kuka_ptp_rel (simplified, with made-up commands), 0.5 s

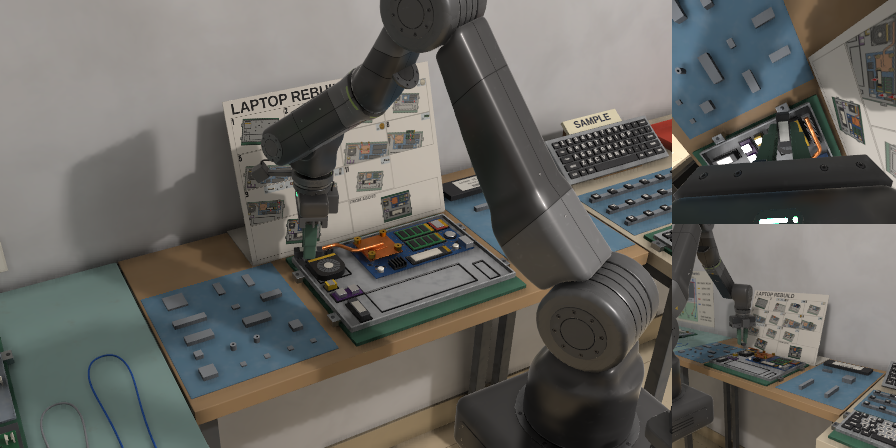R joints -24 45 83 4 50 -48, 562 170 64, 2 7 -100, 94 -35 -1, 17. Torso joints 433. Base. Camera -507 653 835, 76 -38 -52, -45 -89 -1

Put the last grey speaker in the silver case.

PTP_REL {A1 9.15, A2 -5.97, A3 12.24, A4 -0.77, A5 -5.07, A6 16.04}
GRIP(0.0)
